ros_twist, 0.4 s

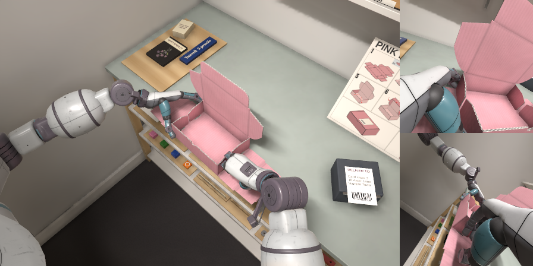R 706 25 845, 22 28 -94, 2 96 29, 31, tips 21 32 153, 30 83 154, 6 84 155. L 752 298 821, 2 -81 -59, -100 -2 -1, 119, tips 22 20 147, 30 -147 141, 7 -144 145. Base. Camera 339 -284 1780, 35 45 -82, 72 -69 -7

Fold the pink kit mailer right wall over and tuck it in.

right_twist: {linear: {x: -0.042, y: -0.087, z: 0.024}, angular: {x: 0.52, y: 0.04, z: -0.06}}
right_gripper: {position: 0.025}
right_thumb: {thumb_x: -0.001, thumb_y: 0.000, thumb_z: 0.002}
right_index: {index_x: 0.001, index_y: -0.001, index_z: 0.002}
right_middle: {middle_x: 0.000, middle_y: -0.005, middle_z: -0.001}
left_twist: {linear: {x: 0.000, y: 0.000, z: 0.000}, angular: {x: 0.00, y: 0.00, z: 0.00}}
left_gripper: {position: 0.119}
left_thumb: {thumb_x: 0.000, thumb_y: 0.000, thumb_z: 0.000}
left_index: {index_x: 0.000, index_y: 0.000, index_z: 0.000}
left_middle: {middle_x: 0.000, middle_y: 0.000, middle_z: 0.000}
cmd_vel: {linear: {x: 0.000, y: 0.000}, angular: {z: 0.000}}
